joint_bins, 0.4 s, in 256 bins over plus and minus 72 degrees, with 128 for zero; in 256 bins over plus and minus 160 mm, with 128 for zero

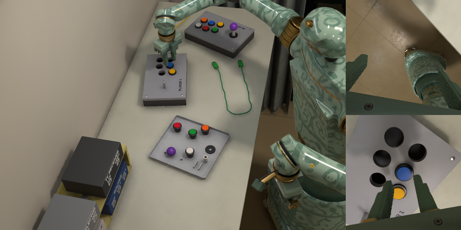R joints 125 68 -124 80 -107 94 -138, 521 -507 91, 1 1 -100, -88 -48 -1, 33. L joints 160 67 -125 117 158 -122 87, 409 338 269, 0 0 -100, 0 -100 0, 110. Torso joints 234. Base. Camera 786 951 1426, -11 -65 -75, -96 26 -8

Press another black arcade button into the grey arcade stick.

129 126 133 154 123 129 152 93 128 128 128 128 128 128 128 255 128 128 128 128
